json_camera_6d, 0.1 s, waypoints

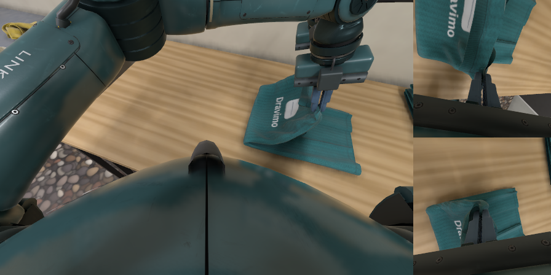R 329 -229 475, 42 35 83, 87 10 -48, 4. L 265 -76 373, 33 60 73, 89 7 -46, 5. Base. Head 0 57. Camera 1277, 0 -54 -84
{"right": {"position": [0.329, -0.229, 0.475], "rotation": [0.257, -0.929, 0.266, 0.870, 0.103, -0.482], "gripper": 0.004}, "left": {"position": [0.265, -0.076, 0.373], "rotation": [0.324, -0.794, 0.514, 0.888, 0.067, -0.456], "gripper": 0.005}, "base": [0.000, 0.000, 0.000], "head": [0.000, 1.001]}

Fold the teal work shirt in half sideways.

{"right": {"position": [0.322, -0.231, 0.476], "rotation": [0.260, -0.927, 0.269, 0.870, 0.105, -0.481], "gripper": 0.000}, "left": {"position": [0.258, -0.078, 0.374], "rotation": [0.316, -0.793, 0.521, 0.894, 0.065, -0.443], "gripper": 0.004}, "base": [-0.001, -0.006, 0.000], "head": [0.001, 0.998]}
